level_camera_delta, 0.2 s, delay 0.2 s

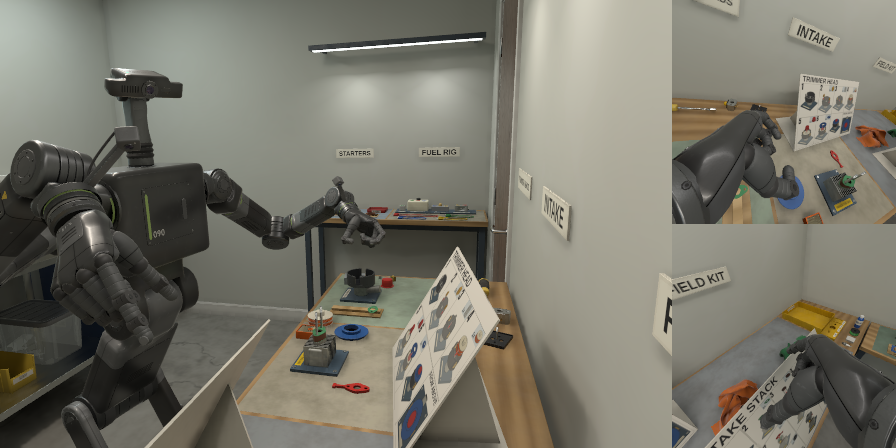R -202 191 478, 60 80 8, 13 1 -99, 72, tips 15 -12 123, 15 105 124, 6 44 74, -10 40 66, -21 39 60. L 60 316 1236, -22 58 -79, -96 0 27, 28, tips 16 -17 107, 16 -77 107, 6 -44 75, -10 -40 66, -21 -39 60. Base. Camera 1420, -1 20 98, 100 3 0

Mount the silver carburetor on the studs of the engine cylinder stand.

R504499503499500500499t500500500i500500500m500500501r500500500l500500500 L503502503500500500500t500501500m500500500r500500500l500500500 B521575605
